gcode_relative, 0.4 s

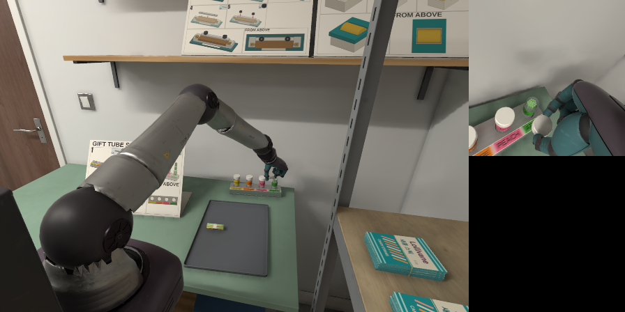R 778 -217 111, 19 17 -97, 67 -74 0, 16, tips 15 25 124, 15 67 126, 7 44 66, -10 41 59, -21 40 54. Base. Camera -158 -270 612, 89 21 -40, 23 -97 1

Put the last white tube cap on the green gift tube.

G91 G1 X29.5 Y-11.6 Z-5.2 A0.1 B0.0 C0.6 S1.2
